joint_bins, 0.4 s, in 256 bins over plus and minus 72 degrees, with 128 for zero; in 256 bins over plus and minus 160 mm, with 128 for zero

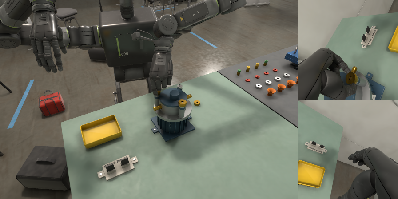R joints 135 58 -76 111 -86 102 -127, 435 -249 1129, 0 0 -100, 100 0 0, 96, tips 15 -12 123, 21 106 124, 4 106 125, -13 107 122, -28 104 102. L joints -41 147 70 116 87 -60 65, 480 54 979, 0 0 -100, -93 35 0, 13, tips 15 -27 124, 15 -66 125, 7 -44 63, -10 -41 57, -22 -42 51. Torso joints 174. Base. Camera 1037 -51 1417, -76 10 -65, 17 98 -5

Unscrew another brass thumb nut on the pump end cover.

128 128 128 128 128 128 128 255 128 128 128 128 128 128 128 128 128 128 128 128 128 128 128 118 119 135 123 143 139 77 40 126 137 130 127 122 129 128 129 129 128 128 128 128 128 128 128 128 128 128
